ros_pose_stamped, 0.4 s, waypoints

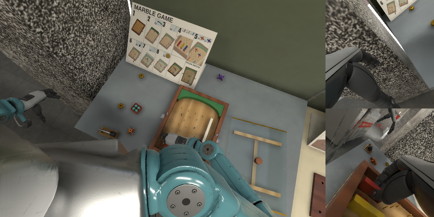R 200 -252 53, 19 22 -96, 51 81 29, 7, tips 15 36 124, 21 57 126, 4 58 125. L 371 241 127, 0 0 -100, -95 32 0, 96, tips 15 12 123, 21 -106 124, 4 -106 125. Base. Camera 41 -207 808, 39 -4 -92, -8 -100 1
right_pose: {position: {x: 0.2001, y: -0.2523, z: 0.0535}, orientation: {x: 0.275, y: 0.950, z: 0.134, w: 0.061}}
right_gripper: {position: 0.0069}
right_thumb: {thumb_x: 0.0148, thumb_y: 0.0357, thumb_z: 0.1242}
right_index: {index_x: 0.0206, index_y: 0.0567, index_z: 0.1257}
right_middle: {middle_x: 0.0044, middle_y: 0.0584, middle_z: 0.1248}
left_pose: {position: {x: 0.3712, y: 0.2409, z: 0.1272}, orientation: {x: 0.583, y: -0.813, z: 0.001, w: 0.001}}
left_gripper: {position: 0.0960}
left_thumb: {thumb_x: 0.0152, thumb_y: 0.0120, thumb_z: 0.1231}
left_index: {index_x: 0.0212, index_y: -0.1056, index_z: 0.1242}
left_middle: {middle_x: 0.0041, middle_y: -0.1062, middle_z: 0.1253}
base: {forward: 0.0000, left: 0.0000, turn_left: 0.000}

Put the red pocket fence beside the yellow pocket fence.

right_pose: {position: {x: 0.1983, y: -0.2501, z: 0.0495}, orientation: {x: 0.275, y: 0.958, z: 0.076, w: 0.023}}
right_gripper: {position: 0.0000}
right_thumb: {thumb_x: 0.0172, thumb_y: 0.0544, thumb_z: 0.1166}
right_index: {index_x: 0.0200, index_y: 0.0439, index_z: 0.1208}
right_middle: {middle_x: 0.0046, middle_y: 0.0532, middle_z: 0.1224}
left_pose: {position: {x: 0.3712, y: 0.2408, z: 0.1268}, orientation: {x: 0.583, y: -0.813, z: 0.001, w: 0.001}}
base: {forward: -0.0005, left: 0.0003, turn_left: 0.000}
